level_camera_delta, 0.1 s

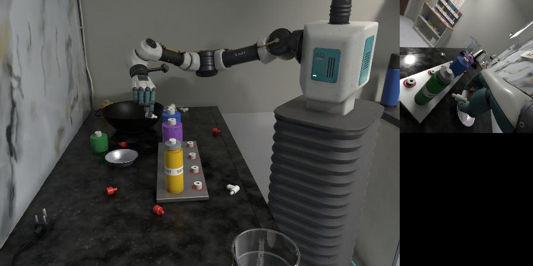R -173 357 1069, 4 94 -34, 36 -33 -87, 18, tips 15 23 124, 15 67 125, 7 44 64, -10 41 58, -21 40 52. Base. Camera 503, 0 37 93, 100 0 0

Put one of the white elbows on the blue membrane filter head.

R517468486477484514486t502519496i503482495m500501499r500500500l500500500 B500500500
